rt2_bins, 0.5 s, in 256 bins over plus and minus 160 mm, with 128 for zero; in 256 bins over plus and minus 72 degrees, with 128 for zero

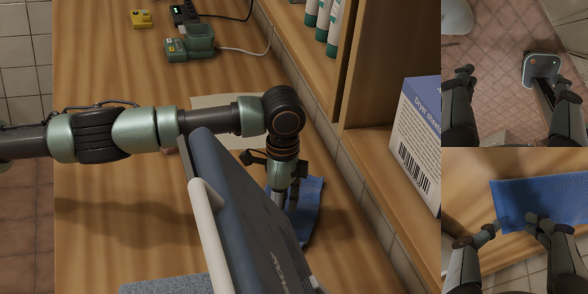R 330 -809 65, 4 -8 -100, 98 22 2, 39, tips 0 -31 146, 12 26 147, -12 25 147. L 313 325 19, 0 0 -100, 0 -100 0, 126, tips 0 75 145, 12 -74 147, -12 -74 147. Camera -523 -1192 917, 68 42 -60, 55 -84 3

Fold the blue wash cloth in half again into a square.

0 128 127 125 128 128 128 189 128 133 127 128 127 128 128 128 128 128 128 128 128 128 128 0 128 128 128 128 128 128 128 128 128
